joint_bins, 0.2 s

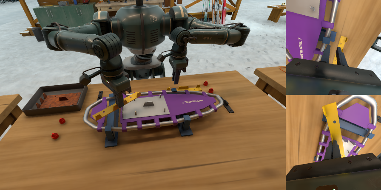R joints 100 26 -93 76 -81 94 106, 539 -131 159, 0 1 -100, -83 -56 0, 2. L joints 87 42 -81 124 91 -97 -9, 359 133 113, 1 0 -100, -100 0 -1, 20. Torso joints 340. Base. Camera 917 -69 501, -77 5 -64, 10 99 -4

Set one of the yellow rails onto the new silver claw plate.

127 99 126 111 129 125 192 1 116 161 125 156 118 136 121 47 128 128 128 128
